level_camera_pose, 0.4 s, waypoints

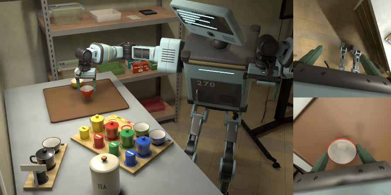R -343 803 1638, 0 100 1, -100 0 2, 78. L 457 596 1163, 0 100 0, -94 0 33, 110. Base. Camera 1654, 0 46 89, 100 0 0
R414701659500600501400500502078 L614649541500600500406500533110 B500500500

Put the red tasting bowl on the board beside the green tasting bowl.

R438701630500600501400500502069
